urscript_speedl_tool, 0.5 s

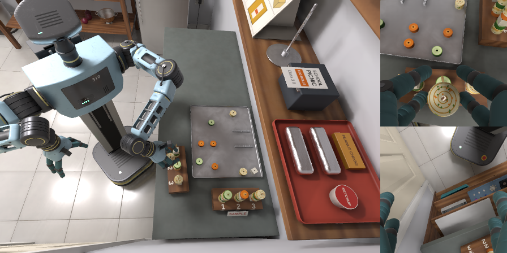R -400 754 261, 0 100 0, 41 0 91, 112, tips 19 -66 131, 19 66 131, -19 66 131, -19 -66 131. L -7 815 302, 64 76 11, 16 0 -99, 27, tips 19 22 131, 19 -21 130, -19 -26 131, -19 26 131. Base. Camera 1027, 7 87 48, 100 -8 0

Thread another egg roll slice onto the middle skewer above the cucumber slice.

speedl(in_tool([-0.001, 0.001, 0.000, 0.00, 0.00, 0.00]), a=5) # right
rq_move(0) # right
set_thumb([0.000, 0.000, 0.000]) # right
set_index([0.000, 0.000, 0.000]) # right
set_middle([0.000, 0.000, 0.000]) # right
set_ring([0.000, 0.000, 0.000]) # right
speedl(in_tool([0.017, -0.004, 0.043, 0.00, 0.00, 0.00]), a=5) # left
rq_move(193) # left
set_thumb([0.000, 0.000, 0.000]) # left
set_index([0.000, 0.000, 0.000]) # left
set_middle([0.000, 0.000, 0.000]) # left
set_ring([0.000, 0.000, 0.000]) # left
set_base([0.000, 0.000, 0.000])
